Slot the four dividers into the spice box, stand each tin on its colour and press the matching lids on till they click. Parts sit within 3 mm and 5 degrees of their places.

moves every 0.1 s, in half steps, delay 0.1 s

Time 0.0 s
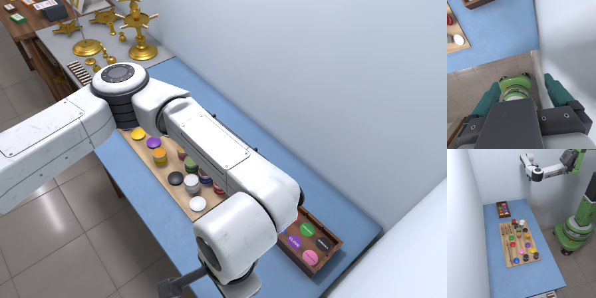C551 R504644286500600500558500418094e458593354

hold
B501500500
B505502501
R500500500 B509504502
B513506502
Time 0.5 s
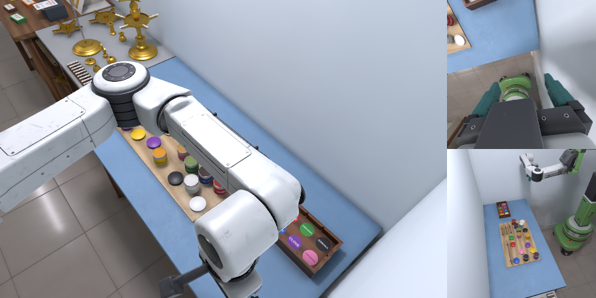C551 R505644287500600500558500418094e458593355

B518507502
B522508503
B525510505
B528512505
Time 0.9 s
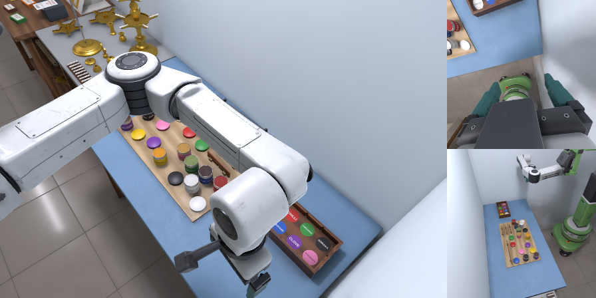C551 R510644296500600500559500419094e462593363

B531513505
B534513505
B536514506
B537515506
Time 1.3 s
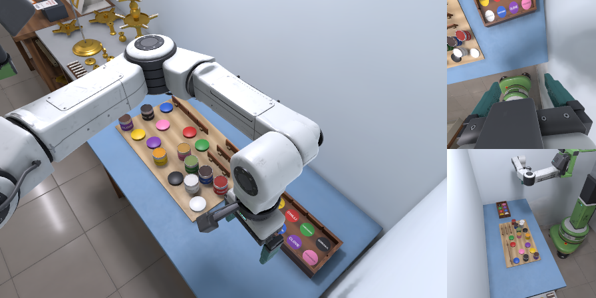C551 R516644310500600500560500420094e468593377

B537515506
B537515506
B537515506
B536514506
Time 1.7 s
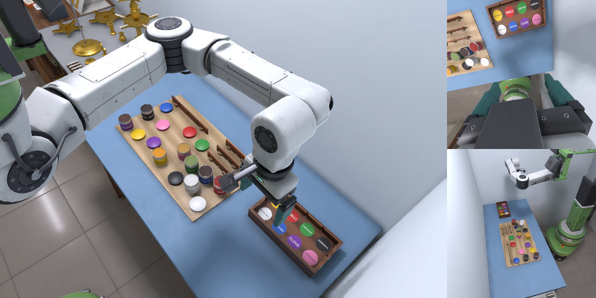C551 R525644331500600500561500421094e474593394

B534514506
B532513505
B530512504
B527510504
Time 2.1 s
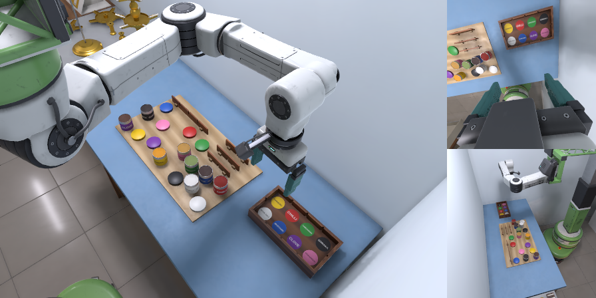C551 R532644347500600500563500422094e480593411

B523509504
B519508504
B515506503
B511504502
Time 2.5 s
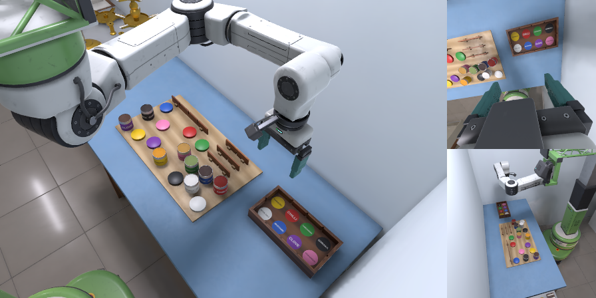C551 R536644358500600500564500423094e484593422

B507503501
hold
hold
hold
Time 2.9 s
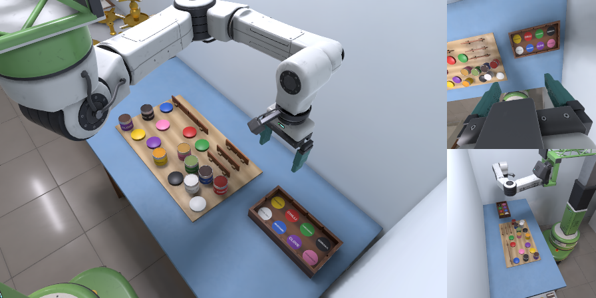C551 R537644361500600500564500423094e486593426

hold
R499512502500500500460
R496528505500502500460
R488550521500508500460
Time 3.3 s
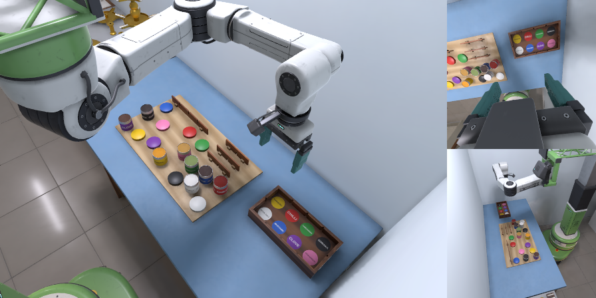C551 R537646361500600500564500423094e486593426

R478566538500514500460
R466570557500522500460e434536533
R460566570500528500460e422528534
R454556580500530500460e410518535
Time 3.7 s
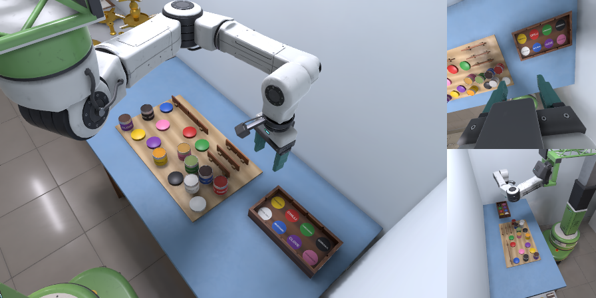C551 R532659371500600500553500415060e477601430

R452550583500532500467
R450546587500534500500
R450544587500534500500
R448542586500534500500e406502516
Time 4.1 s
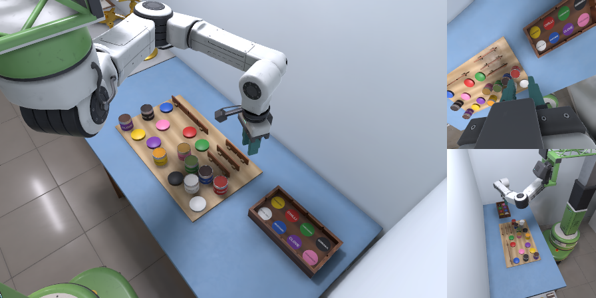C551 R521670389500600499532499405024e457605436

R450542587500534500500
R449542589502534501500
R450542587502534501500
R450542587500534500500e426500498
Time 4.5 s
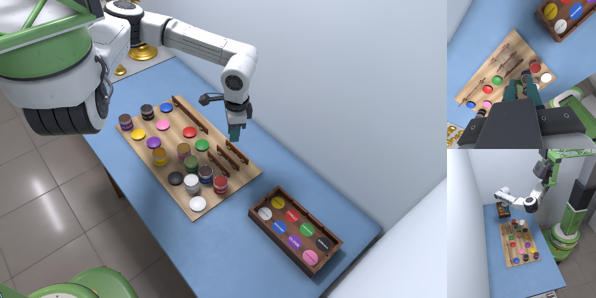C551 R511679407500600500507500400023e438606439

R450542587500534500500e431498496
R449542589500534500500e439500493
R450542587500534500500e444504491
R450542587500534500500e451506490
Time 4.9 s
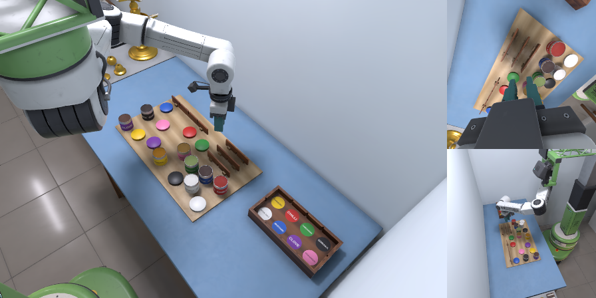C551 R500689426500600499483499402023e423607438

R450542587503534499500e456506490
R450542587503534499500
R450542587500534500500
R450542587500534500500
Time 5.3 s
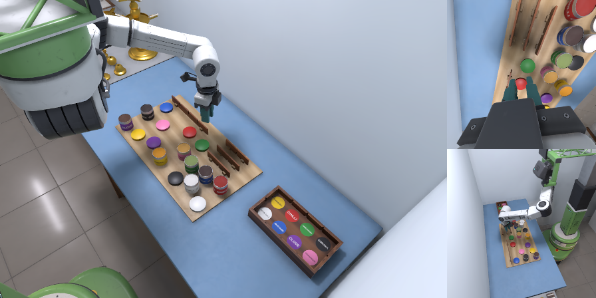C551 R489698445500600500459500409023e414608436

R450542587500534500500
R450542587500536500500e492516494
R451544585500534500500
R455540582503532499500
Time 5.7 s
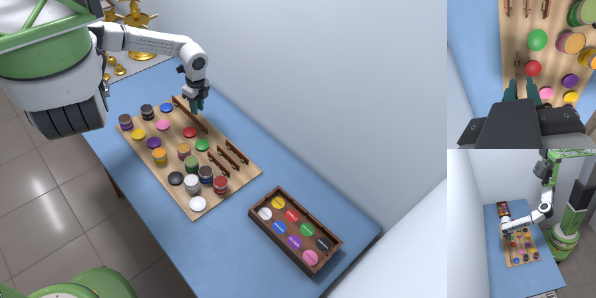C551 R480706461500600499440499420023e410613434

R459536573503530499500
R470524554502522501500
R482516534500514500500
R492506516
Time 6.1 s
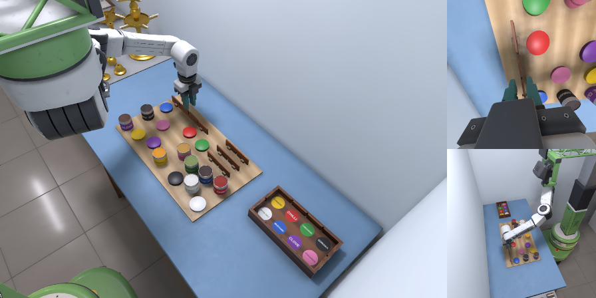C551 R471714477500600499424499435023e412618433

hold
hold
hold
R498514499
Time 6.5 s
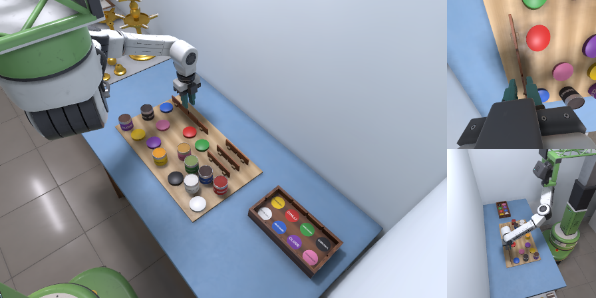C551 R470715478500600499423500436023e412619432

R498530499e512514499
R501540498
R503540499
R500542500
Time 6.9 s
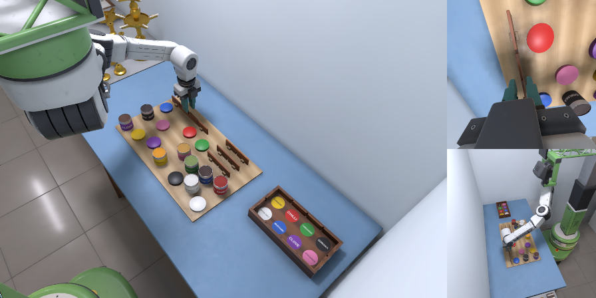C551 R470720478500600499423500436023e414622432

R498538499502500501478
R500526500
R500514500
hold
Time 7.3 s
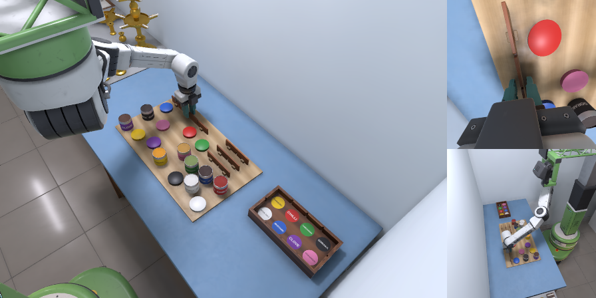C551 R470728478500600500423500436020e417627431

hold
hold
hold
R501486498
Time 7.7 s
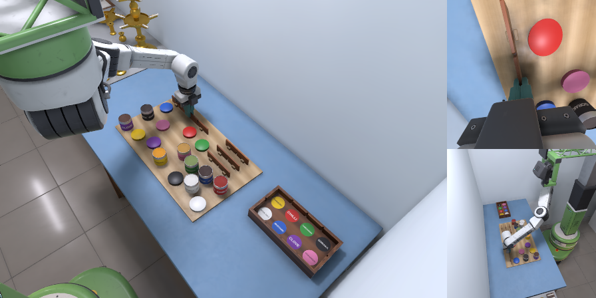C551 R470728478500600500423500436004e417628431

R501470498
R504444491e478462509
R514430480e476450513
R534448452e488460512
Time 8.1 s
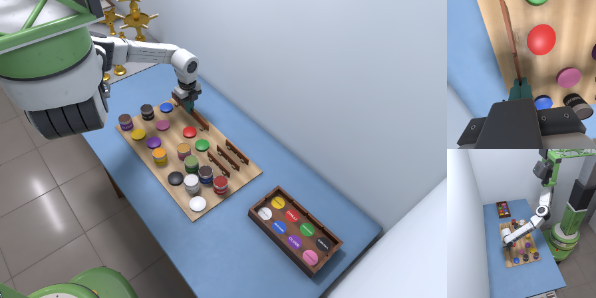C551 R471720477500600501423500436004e415623431

R555478426498500499500e503480508
R565494413
R564498411
R564500411
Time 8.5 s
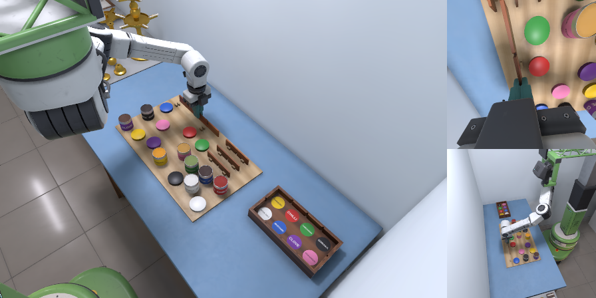C551 R482715462500600500423500436004e414618433

R567500410e539502507
R564500411e543500507
R564500411e550504506
R564500411
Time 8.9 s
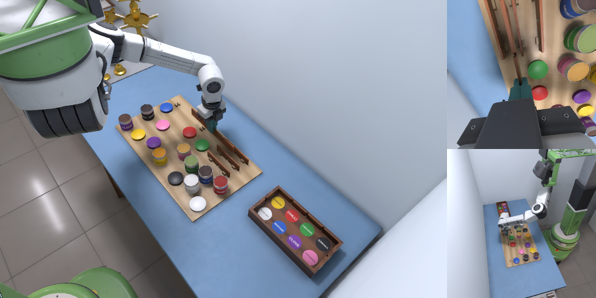C551 R494715445500600500423500436004e421618435

R564500411500498500500
R565498413
R566498412e569516495
R566500412e574512493
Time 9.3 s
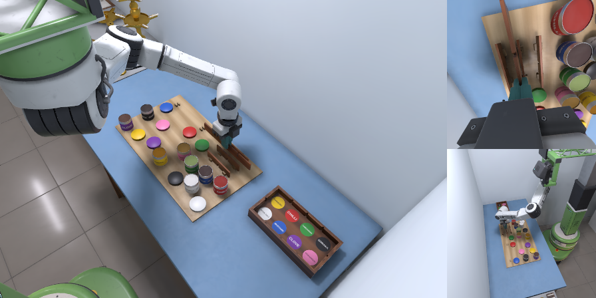C551 R510715424500600500424500435004e433621435

R564500411e576514489
R564500411e577518483
R564498411e581518478
R563498413e581518474
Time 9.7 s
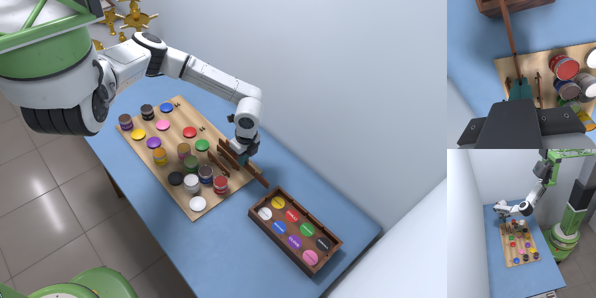C551 R522716408500600500424500435004e450625432

R564500411e582520468
R566500412e583516464
R563500413e584514458
R563500413500498500500e582514452
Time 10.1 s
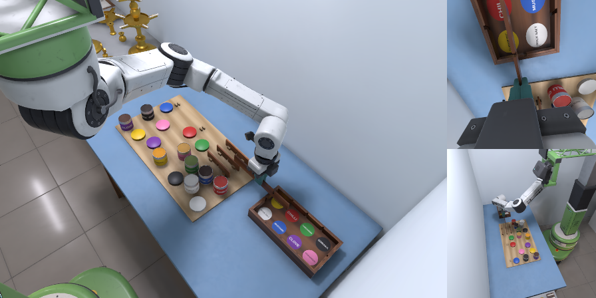C551 R537716386500600500424500435004e467628426

R564498411e580512447
R564500411e580510443
R563498413e575508438
R561498418e569506438
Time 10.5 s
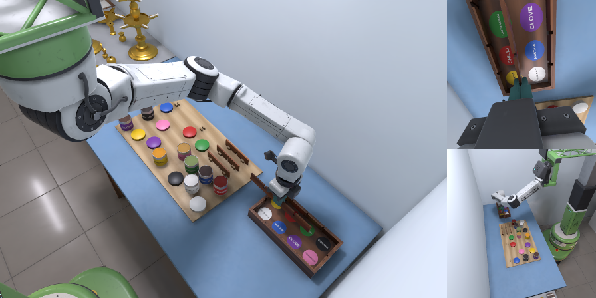C551 R551716368499600500425500434004e485631415

R555498426e561504440
R539500445e544502454
R525500465
R512498484
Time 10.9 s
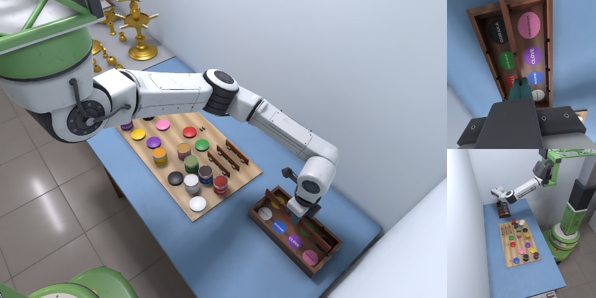C551 R560716355499600500424500434004e498632402

hold
hold
R499500502
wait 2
R495500502
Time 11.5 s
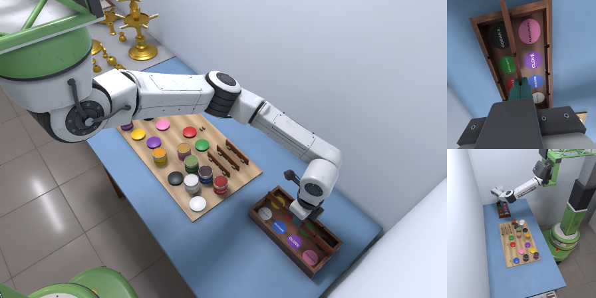C551 R562716353500600500424500434004e500632401

R492504503
R494510504
R497512501
R500512500
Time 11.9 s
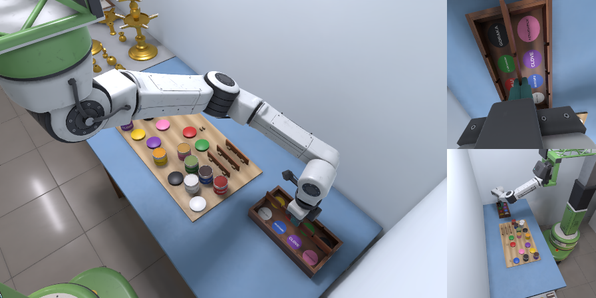C551 R561717353500600500425500434004e499632401

R500508500
R498504499
R496502498
R495504496
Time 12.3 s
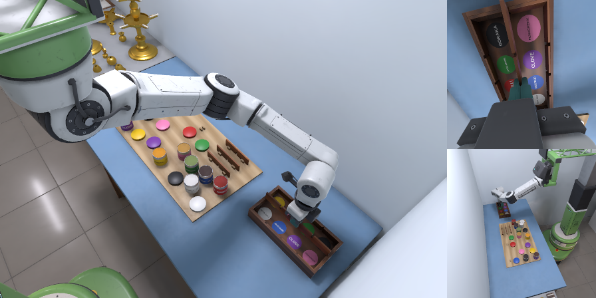C551 R561718353500600500424500434004e499633401

hold
R500502496
R503502495
R504502495
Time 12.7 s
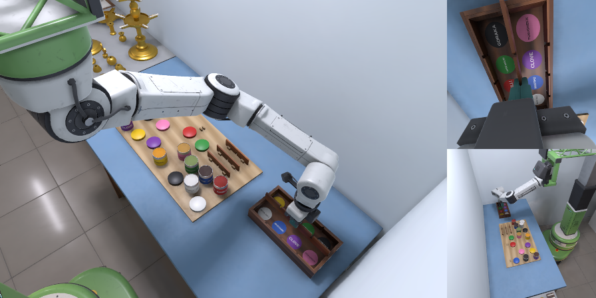C551 R561719353499600501425500434004e499633400

hold
R502500501
hold
R500500500
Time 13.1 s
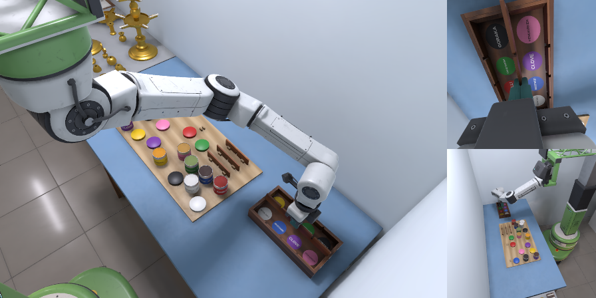C551 R561719353500600500424500435004e499634400

R497502501
hold
hold
hold
R500506500
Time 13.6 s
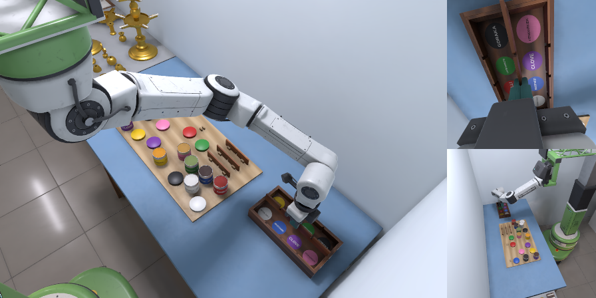C551 R561720353500600500424500434004e499634400

R500514500
R500518500
R500518500
R500514500
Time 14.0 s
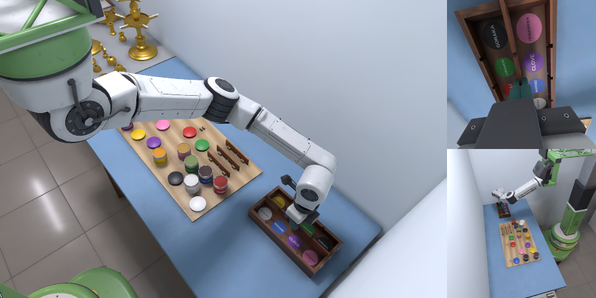C551 R561723353500600500424500434004e498635399

R499510497500500500518
hold
R500500500
hold
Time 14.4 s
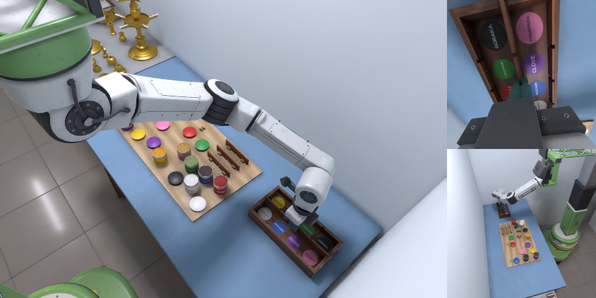C551 R561724353500600500424500434007e498637398

hold
hold
hold
hold
R500486500
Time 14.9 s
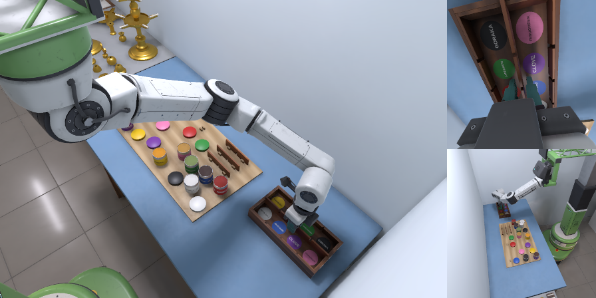C551 R561724353500600500424500434022e498636398

R500470500
R499444502e503468521
R493426506e498460532
R470438530e474468550
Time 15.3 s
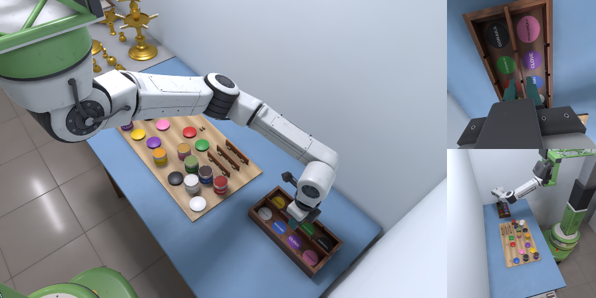C551 R561718353500600500425500434022e499633401

R446466554e448484564
R430492573e430494569
R427508576500502500500e421498564
R426514578e417498558
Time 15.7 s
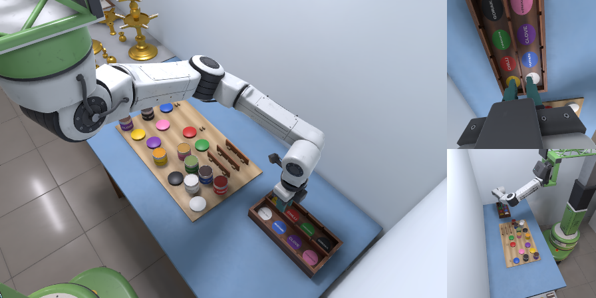C551 R551710363500600500425500434022e489629413

R426514578e415498553
R424512577e413496548
R424512577e412492542
R426512578e411488538
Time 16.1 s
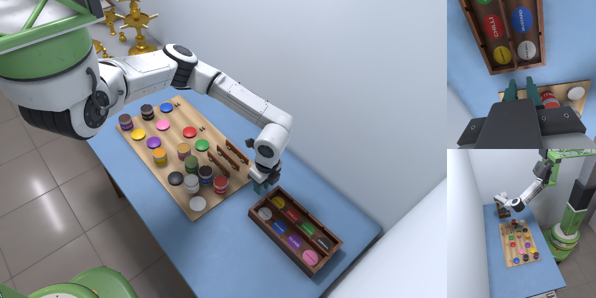C551 R533713381501600500424500435022e471628425

R427514576499502502500e412488532
R426514578e412488527
R427514576e412486523
R431512571e419484517
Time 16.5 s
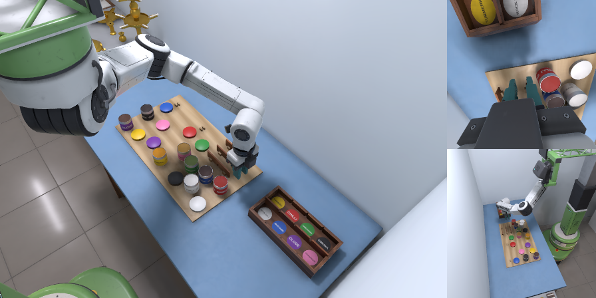C551 R518716398500600500423500436022e452626432

R437510563e428484512
R454508547
R471504528
R489500515
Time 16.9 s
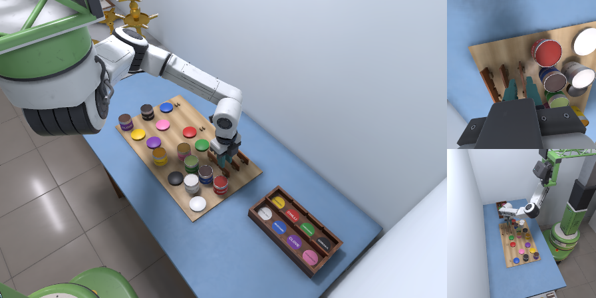C551 R506718410500600500423500436022e436623434

R496500505
R500500500
hold
R500502500
R498514499500502500500
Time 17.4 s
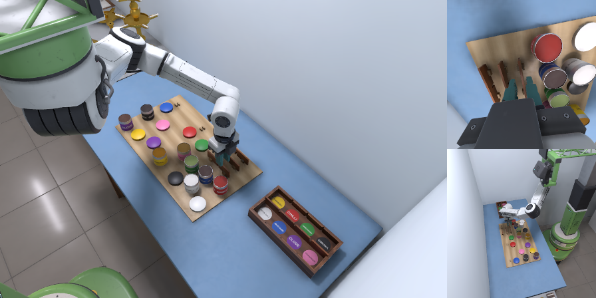C551 R505718411500600500423500436022e435623434

R496530498
R499542497
R499544497500500500478
R500530500
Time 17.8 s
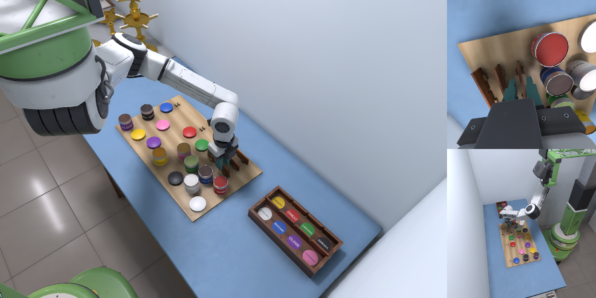C551 R505725410500600500423499436022e435626433

R500514500
hold
hold
hold
